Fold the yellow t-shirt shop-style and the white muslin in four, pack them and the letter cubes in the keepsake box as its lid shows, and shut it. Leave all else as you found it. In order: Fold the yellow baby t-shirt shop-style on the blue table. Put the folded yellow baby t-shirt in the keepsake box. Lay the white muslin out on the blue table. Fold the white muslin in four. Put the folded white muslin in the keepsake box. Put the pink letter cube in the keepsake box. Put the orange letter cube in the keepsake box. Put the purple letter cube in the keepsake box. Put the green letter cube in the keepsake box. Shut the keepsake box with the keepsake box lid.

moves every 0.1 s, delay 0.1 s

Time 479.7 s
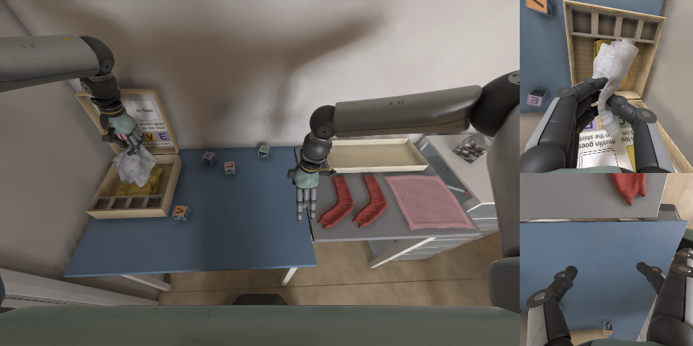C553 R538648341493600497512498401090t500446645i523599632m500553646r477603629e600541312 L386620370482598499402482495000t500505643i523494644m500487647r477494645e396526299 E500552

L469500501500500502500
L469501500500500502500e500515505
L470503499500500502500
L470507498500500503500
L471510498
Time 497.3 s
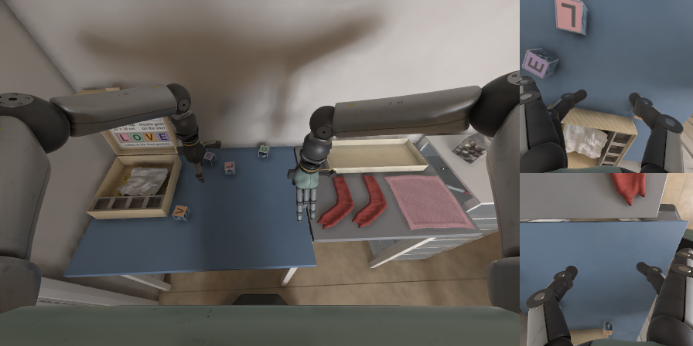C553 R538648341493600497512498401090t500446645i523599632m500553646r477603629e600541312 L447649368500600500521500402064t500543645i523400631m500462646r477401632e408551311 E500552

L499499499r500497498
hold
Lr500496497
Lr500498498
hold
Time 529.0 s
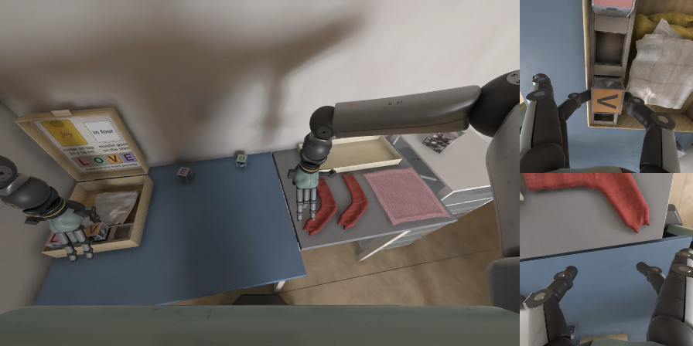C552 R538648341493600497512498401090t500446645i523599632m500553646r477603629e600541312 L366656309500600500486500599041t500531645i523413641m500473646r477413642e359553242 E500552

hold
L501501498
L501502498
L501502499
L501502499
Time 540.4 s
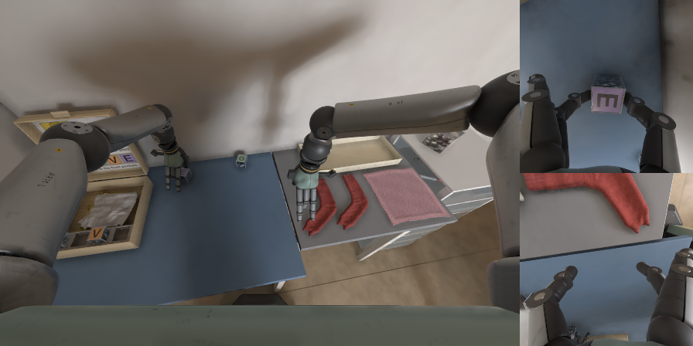C553 R538648341493600497512498401090t500446645i523599632m500553646r477603629e600541312 L418671381500600501521500598041t500531644i523410639m500473646r477412641e416566313 E500552

L500470496
L500466490500498500500
L500471481499497500500
L499476473499497500500
L499482469499496500500
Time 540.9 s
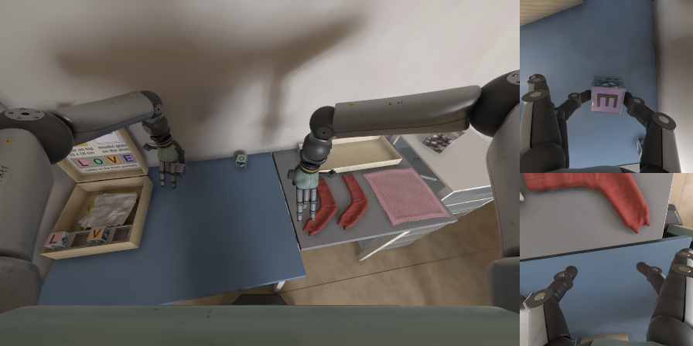C553 R538648341493600497512498401090t500446645i523599632m500553646r477603629e600541312 L418655372500600500517500598041t500531644i523410639m500473646r477412641e402555307 E500552

L497488468500496500500
L496492469500495500500
L493495469499495499500e478494484
L491495467499495499500e477494481
L489495467500495500500
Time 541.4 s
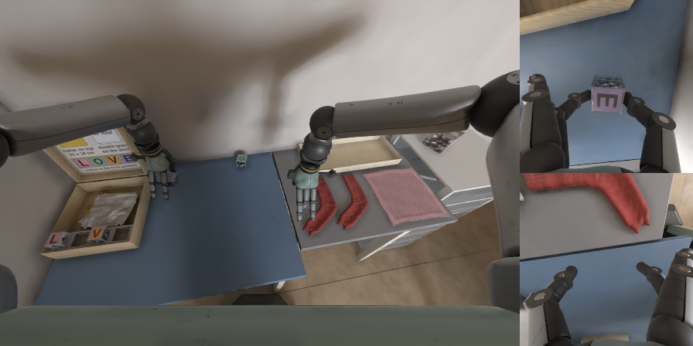C553 R538648341493600497512498401090t500446645i523599632m500553646r477603629e600541312 L414651355500600500508500600041t500531644i523410639m500473646r477412641e386550295 E500552

L487496466500495500500
L485496466500495500500
L484497466499495500500
L484497467499495500500
L483497468500495500500
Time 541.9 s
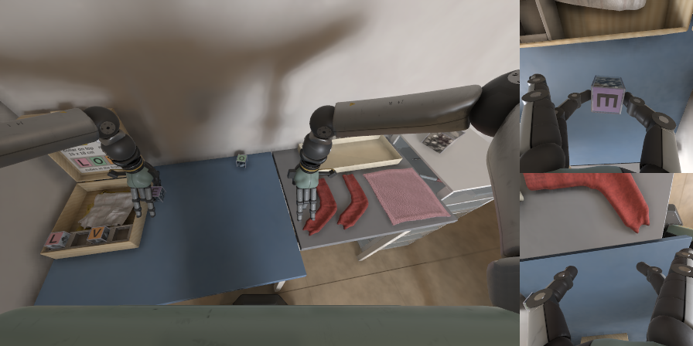C553 R538648341493600497512498401090t500446645i523599632m500553646r477603629e600541312 L406650338500600500498500600041t500531644i523410639m500473646r477412641e373550280 E500552

L482498468500495500500
L483498469500495500500
L482499470499496500500
L482500472499497500500
L481501473500497500500
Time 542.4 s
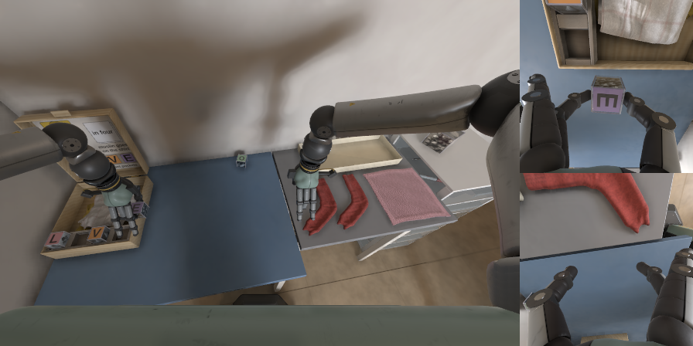C552 R538648341493600497512498401090t500446645i523599632m500553646r477603629e600541312 L396650323500600500491500600041t500531644i523410639m500473646r477412641e365551263 E500552

L479502473500496500500
L478504474500497500500
L479504476500497500500
L488502485
hold
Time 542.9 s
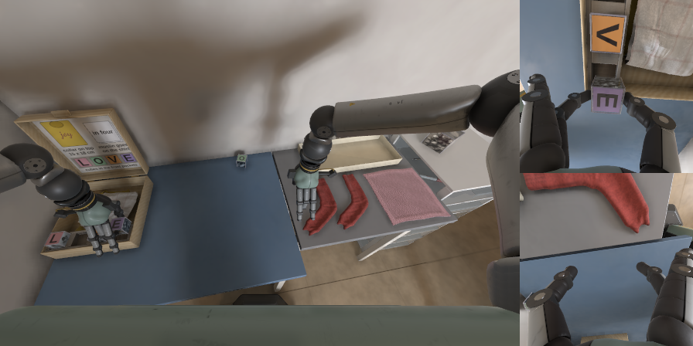C552 R538648341493600497512498401090t500446645i523599632m500553646r477603629e600541312 L386652311501600500485500599041t500531644i523410639m500473646r477412641e361553249 E500552

hold
hold
hold
hold
hold
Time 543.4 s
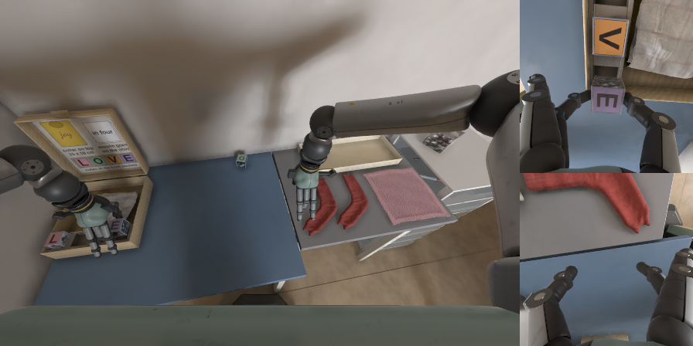C552 R538648341493600497512498401090t500446645i523599632m500553646r477603629e600541312 L386653311500600500486500599041t500531644i523410639m500473646r477412641e360553248 E500552

hold
L501499500
hold
hold
hold
L499500498
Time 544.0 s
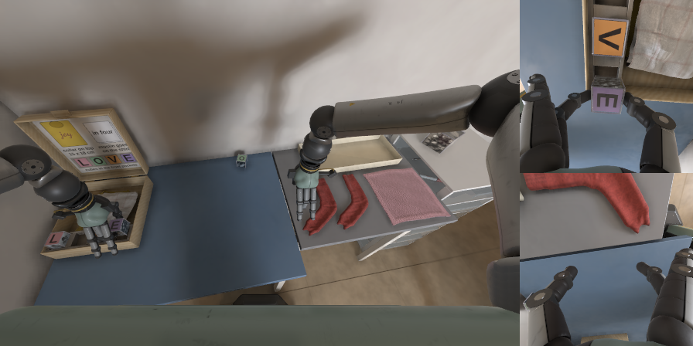C552 R538648341493600497512498401090t500446645i523599632m500553646r477603629e600541312 L386653312500600500486500599041t500531644i523410639m500473646r477412641e360553249 E500552

L498502497
L497503497
L497503498
L497503498501499501500
L497502498
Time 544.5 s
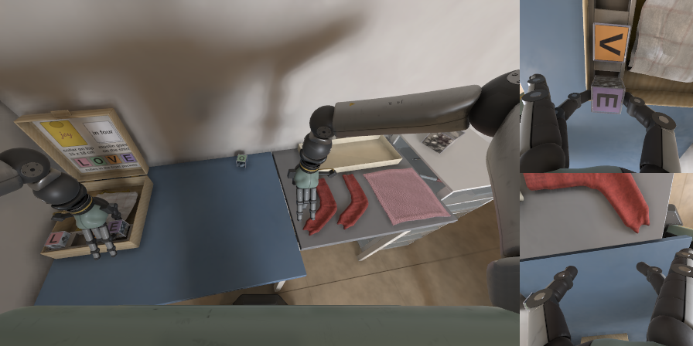C552 R538648341493600497512498401090t500446645i523599632m500553646r477603629e600541312 L384655311500600500485500599041t500531644i523410639m500473646r477412641e360553248 E500552

L499501498
hold
hold
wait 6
L501499498
L501500498
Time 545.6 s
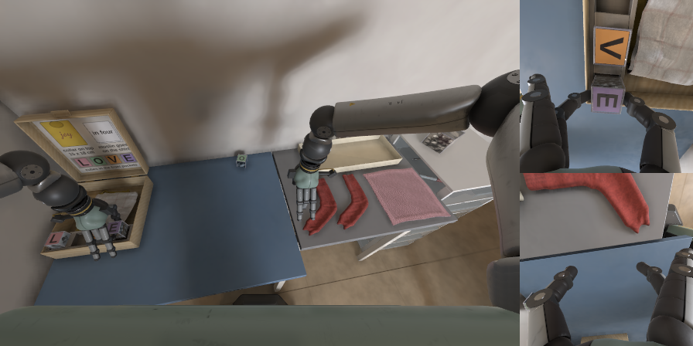C552 R538648341493600497512498401090t500446645i523599632m500553646r477603629e600541312 L383655310500600500485500599041t500531644i523410639m500473646r477412641e360553247 E500552

L501502498
L501503499
L501502499
L501502499
L501502499t500496500m500508498
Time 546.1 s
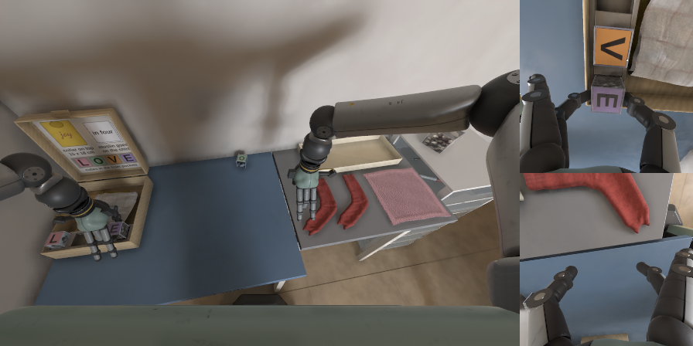C552 R538648341493600497512498401090t500446645i523599632m500553646r477603629e600541312 L383657310500600500485500599041t500531644i523410639m500473646r477412641e360553248 E500552

L501502499
L501502499
L501502499
L501502499
L501502499
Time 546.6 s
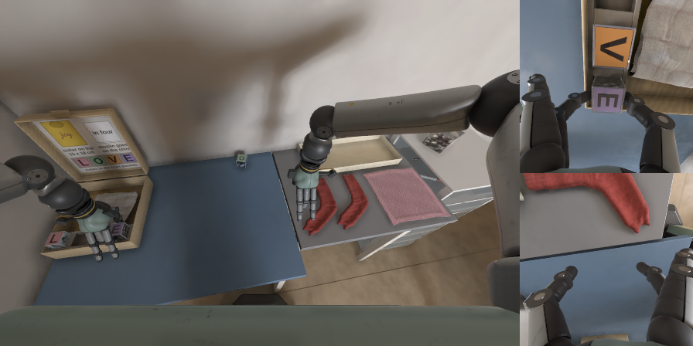C552 R538648341493600497512498401090t500446645i523599632m500553646r477603629e600541312 L383659310500600500485500599041t500532645i523410639m500473646r477412641e360554248 E500552

L501503499
L501503499
L501502499
L501502499
L501502499
